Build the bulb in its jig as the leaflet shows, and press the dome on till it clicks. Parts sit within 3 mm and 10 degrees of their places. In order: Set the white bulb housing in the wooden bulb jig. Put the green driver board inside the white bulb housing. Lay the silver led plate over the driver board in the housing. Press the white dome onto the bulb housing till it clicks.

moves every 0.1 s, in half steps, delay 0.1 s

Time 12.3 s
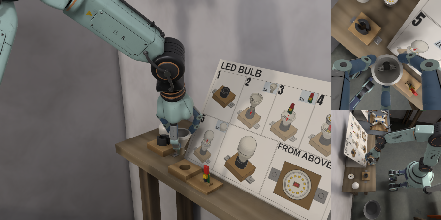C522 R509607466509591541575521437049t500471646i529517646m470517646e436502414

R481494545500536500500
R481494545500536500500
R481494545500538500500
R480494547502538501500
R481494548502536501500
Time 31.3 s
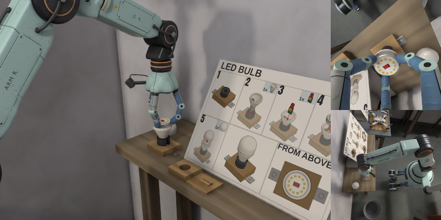C522 R498609493497600495544506589044t500472646i527515646m473515646e445515437

hold
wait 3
Ri485492495m515491494
Rt500506498i493496498m508496498
R500500500t500499500i500500501m499500500
Rt500497500i502501500m498501500
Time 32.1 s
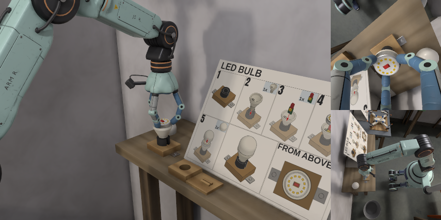C522 R498609493497600495544506589044t500472646i527515646m473516646e445515437

R500498500t500496500i503502500m496502500
R500496500t500487500i510506500m490506500
R500490500t500478500i518511500m482510500
R500474500501498496500i515509500m485508500
R498460503503496492500
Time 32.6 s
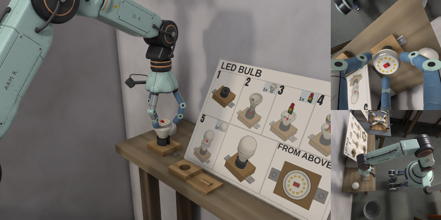C522 R498608493497600495544506589068t500458647i536521647m463521647e445515436

R484472516505494486500
R474494531506492477500m499501500
R468514543506490470500
R468528553507488466500
R477534562508486467500
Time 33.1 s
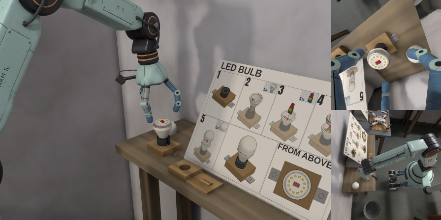C522 R494604499514599499539495592089t500447646i546526646m454526647e438510434

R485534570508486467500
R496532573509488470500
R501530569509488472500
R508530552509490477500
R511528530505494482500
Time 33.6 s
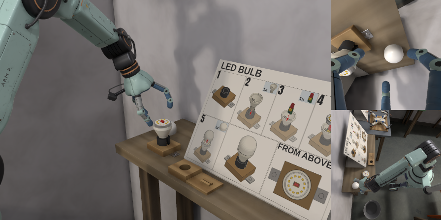C522 R491612516539592508525480595090t500447646i546526646m454526647e434513442

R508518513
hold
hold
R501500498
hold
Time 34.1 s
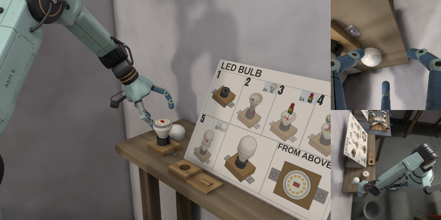C522 R493616522548587513519475595090t500447646i546526646m454526647e435515446

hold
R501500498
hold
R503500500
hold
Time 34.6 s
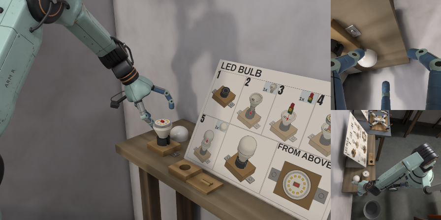C522 R493616522548587513519475595090t500447646i546526646m454526647e435515446

hold
hold
R503500500500508500500
R506498499500516500500
R508498499500524500500
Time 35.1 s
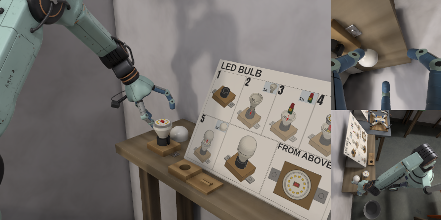C522 R494616521549587511523475594090t500447646i546526646m454526647e435516446

R511496498500530500500
R511496498500534500500
R513496499500534500500
R513496499498534499500
R514498498500534500500
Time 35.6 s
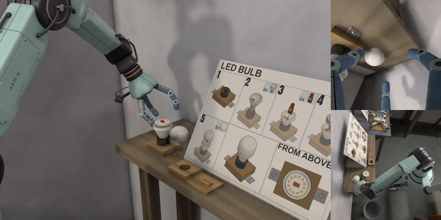C522 R497615521549587497549475584090t500447646i546526646m454526647e436520451

R514498498500534500500
R514496498500536500500
R513496499498536499500
R514496498498534499500
R514496498500534500500
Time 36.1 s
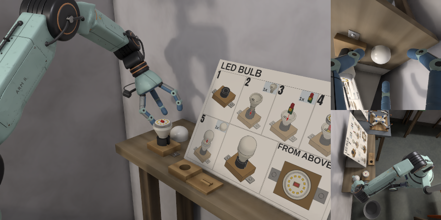C522 R500614520546587480574476563090t500447646i546526646m454526647e439527457

R514498498500534500500
R514500498500532500500
R512504496500528500500
R511508495498522499500
R509514494498516499500
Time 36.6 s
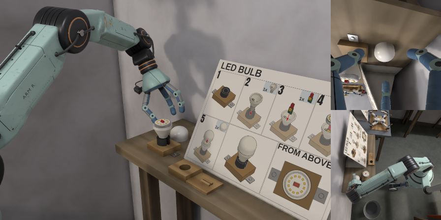C522 R504614518538587468589476539090t500447646i546526646m454526647e443535462

R505512496
R504504498
hold
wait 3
R497500500
hold
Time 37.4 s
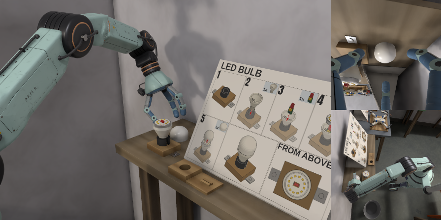C522 R505616517537587466590475535090t500447646i546526646m454526647e444538464

R499500502
hold
hold
hold
R507516493t500505500i496497500m504498500
R513532485
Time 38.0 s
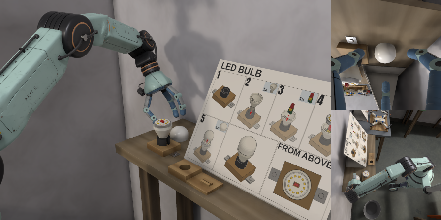C522 R504616518537587466590475535090t500447646i546526646m454526647e444538464

R515536481t500505500i496497500m504498500
R516534484t500505500i496498500m504497500
R514530488t500505500i495498500m504497500
R510526490t500505500m504497500
R505514496t500505500i496498500m504498500
